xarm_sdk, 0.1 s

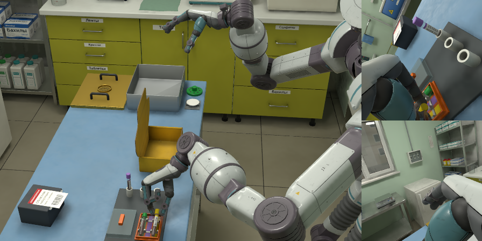R 692 -232 470, 69 36 -63, 61 -76 23, 119, tips 21 -14 152, 30 130 154, 6 130 155. L 718 246 56, -1 47 -88, -100 -1 1, 2, tips 21 -41 153, 25 -71 155, 9 -55 79. Base. Camera 511 1496 1247, 8 -83 -55, -100 -10 0
right.set_servo_cartesian([691.7, -232.1, 469.8, 160.0, -47.7, 53.9])
right.set_gripper_position(850)
right.move_thumb(21.3, -13.6, 151.9)
right.move_index(29.9, 129.6, 153.6)
right.move_middle(5.7, 130.3, 154.5)
left.set_servo_cartesian([718.2, 245.6, 56.4, 179.7, 28.3, -89.7])
left.set_gripper_position(15)
left.move_thumb(21.3, -40.6, 153.0)
left.move_index(24.7, -70.9, 155.1)
left.move_middle(8.9, -55.3, 78.9)
base.move(0.0, 0.0, 0.0)

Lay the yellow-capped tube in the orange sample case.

right.set_servo_cartesian([691.4, -232.0, 469.9, 160.0, -47.7, 53.9])
right.move_thumb(21.2, -13.5, 151.9)
right.move_index(30.0, 129.5, 153.6)
left.set_servo_cartesian([718.1, 246.1, 54.1, 179.7, 28.3, -89.7])
left.set_gripper_position(2)
left.move_thumb(22.4, -51.3, 149.6)
left.move_index(26.2, -59.8, 150.7)
left.move_middle(8.9, -55.4, 78.9)
base.move(-0.1, 0.1, 0.0)
